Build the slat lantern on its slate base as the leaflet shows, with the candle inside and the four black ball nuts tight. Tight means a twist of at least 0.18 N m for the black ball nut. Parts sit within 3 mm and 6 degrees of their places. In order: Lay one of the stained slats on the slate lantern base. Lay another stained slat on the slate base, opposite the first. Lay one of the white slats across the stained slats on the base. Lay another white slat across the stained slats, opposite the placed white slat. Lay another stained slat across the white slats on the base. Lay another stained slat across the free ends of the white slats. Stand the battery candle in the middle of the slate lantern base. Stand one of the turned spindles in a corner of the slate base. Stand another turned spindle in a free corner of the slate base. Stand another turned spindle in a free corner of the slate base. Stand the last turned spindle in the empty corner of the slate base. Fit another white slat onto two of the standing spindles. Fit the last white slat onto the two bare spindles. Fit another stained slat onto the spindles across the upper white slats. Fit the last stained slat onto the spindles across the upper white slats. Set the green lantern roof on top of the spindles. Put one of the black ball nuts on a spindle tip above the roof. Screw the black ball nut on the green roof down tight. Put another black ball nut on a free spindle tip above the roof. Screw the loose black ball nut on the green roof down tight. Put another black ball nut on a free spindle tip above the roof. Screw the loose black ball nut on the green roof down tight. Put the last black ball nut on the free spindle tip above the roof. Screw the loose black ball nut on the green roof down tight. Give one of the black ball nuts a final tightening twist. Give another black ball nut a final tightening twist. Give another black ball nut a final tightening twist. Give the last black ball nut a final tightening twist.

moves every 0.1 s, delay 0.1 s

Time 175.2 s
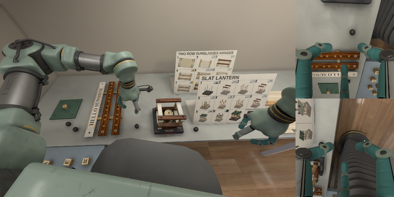C551 R598606288500600500473500404053t500465647i530517647m470517647e645546236 L475613329501600500561499421062t500539647i533480646m467480646e405545320 E508550

L424514514500476501500
L425515514500477501500
L425515514500477500500
L425515514500477500500
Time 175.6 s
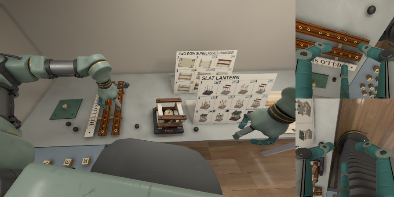C551 R598606288500600500473500404053t500465647i530517647m470517647e646546236 L449619334500600499581499441062t500539647i533480646m467480646e385548306 E508550

L424515514500476500500
L425515514500476501500
L425515514500477501500
L425514514501477501500
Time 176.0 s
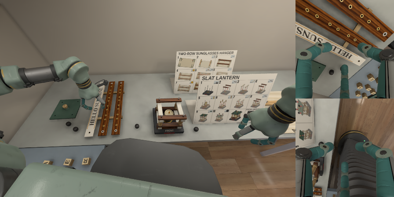C551 R598606288500600500473500404053t500465647i530517647m470517647e646546236 L423624340500600499594499467062t500539647i533480646m467480646e373551292 E508550

L425514514501477501500
L425515514501477501500
L425515514500477501500
L425515514500477500500
